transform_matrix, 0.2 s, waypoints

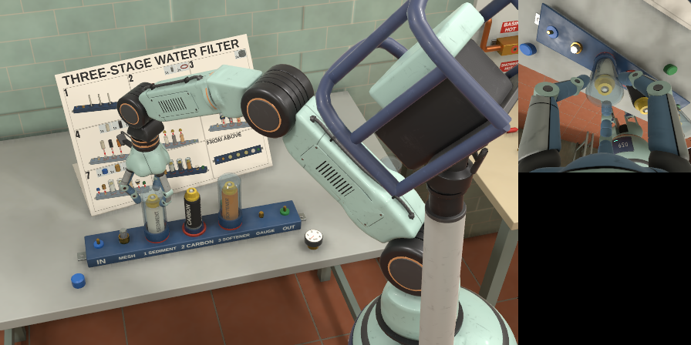R 585 -142 160, 0 0 -100, -83 -55 0, 48, tips 0 -32 146, 30 13 146, -25 19 146. Base. Camera -3 930 1266, 22 -72 -65, -95 -30 1
matrix: 0.554 -0.833 -0.003 0.585 -0.833 -0.554 0.002 -0.142 -0.003 0.001 -1.000 0.160; gripper: 0.048; thumb: 0.000 -0.032 0.146; index: 0.030 0.013 0.146; middle: -0.025 0.019 0.146
base: 0.000 0.000 0.000

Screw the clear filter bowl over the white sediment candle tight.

matrix: 0.583 -0.813 -0.003 0.585 -0.813 -0.583 -0.001 -0.142 -0.001 0.003 -1.000 0.160; gripper: 0.034; thumb: 0.000 -0.024 0.144; index: 0.017 0.011 0.144; middle: -0.018 0.010 0.143
